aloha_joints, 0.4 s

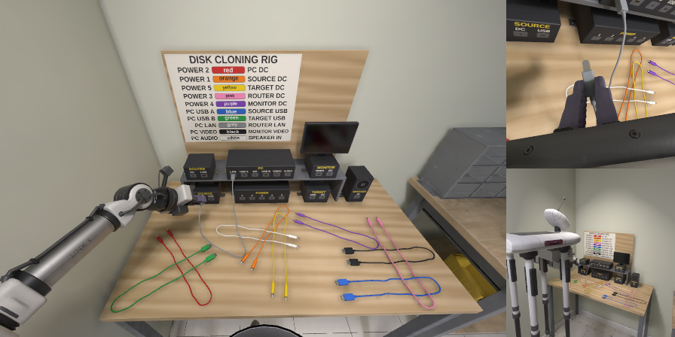R joints -109 93 93 116 -116 -43 -16, 662 263 193, 64 -37 -67, 14 -81 57, 12. Torso joints 672. Base. Camera 255 14 676, 78 13 -61, 16 -99 0
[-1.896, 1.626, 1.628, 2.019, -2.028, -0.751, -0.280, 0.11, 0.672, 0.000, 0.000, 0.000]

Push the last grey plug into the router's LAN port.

[-1.852, 1.345, 1.553, 1.773, -2.306, -0.911, -0.124, 0.00, 0.674, 0.000, 0.000, 0.000]
